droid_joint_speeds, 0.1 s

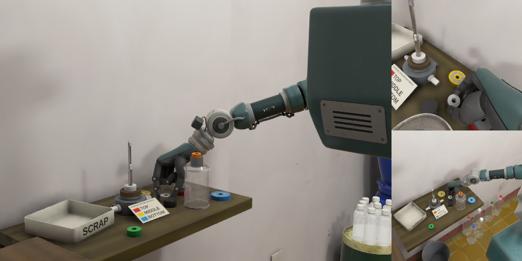R joints 71 39 -95 86 -102 29 -147, 599 -24 16, -14 37 -92, 92 39 2, 12, tips 15 27 124, 15 65 125, 6 43 73, -10 40 65, -22 39 59. Torso joints 731. Base. Camera -334 798 412, 70 -69 -19, -70 -71 0

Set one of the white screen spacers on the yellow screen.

[0.00, 0.00, 0.00, 0.00, 0.00, 0.00, 0.00, 1.00, 0.000, 0.029, -0.016, 0.004, -0.025, -0.013, 0.000, 0.000, 0.000, 0.000, 0.000, 0.000, 0.000, 0.000, 0.000, 0.000, 0.000, 0.000, 0.00]
